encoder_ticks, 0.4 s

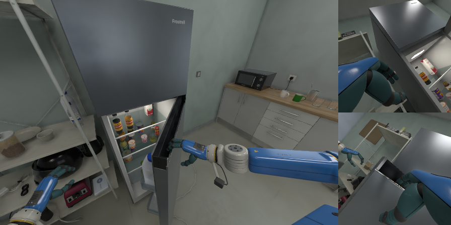R joints 45 83 -63 138 0 -9 82, 452 -71 1190, 29 54 -79, 50 63 60, 72, tips 15 3 124, 21 91 125, 4 90 125. L joints -35 39 12 125 -8 -1 57, 453 387 1113, 79 -12 -60, -61 -6 -79, 36, tips 15 -21 124, 21 -72 125, 4 -72 126. Torso joints 789. Base. Head -6 32. Camera 141 -8 1603, 85 -8 -52, -10 -100 0
2560,2994,1332,3613,2044,1942,2985,72,15,3,124,21,91,125,4,90,125,1650,2496,2182,3475,1951,2036,2701,36,15,-21,124,21,-72,125,4,-72,126,789,0,0,2048,1983,2407

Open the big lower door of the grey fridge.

2324,3131,1544,3492,2061,2306,2928,71,15,3,124,21,89,125,4,90,125,1679,2542,2066,3489,1882,2098,2617,36,15,-21,124,21,-72,125,4,-72,126,789,0,0,2048,1983,2407
